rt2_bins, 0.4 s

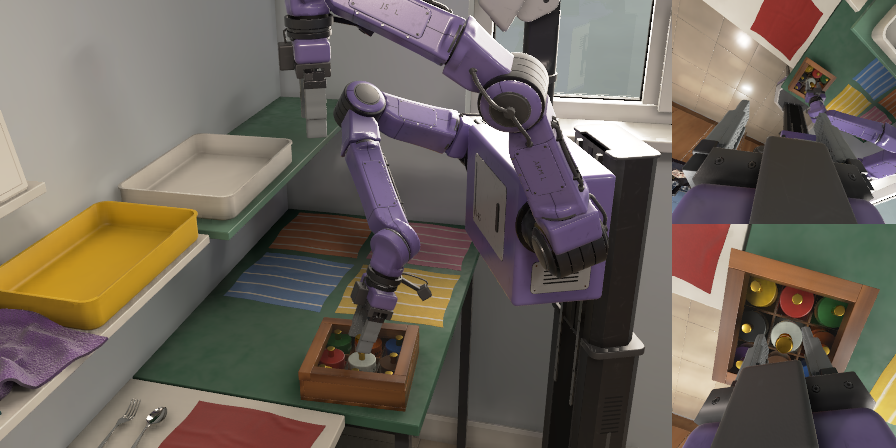R 388 36 867, 34 4 -94, 10 -99 0, 50. L 474 215 1374, 0 0 -100, 0 -100 0, 94. Base. Camera 557 1340 1709, -9 -91 -41, -99 11 -3

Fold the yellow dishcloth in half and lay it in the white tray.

0 128 128 163 128 128 128 119 128 128 163 128 128 128 0 128 128 128
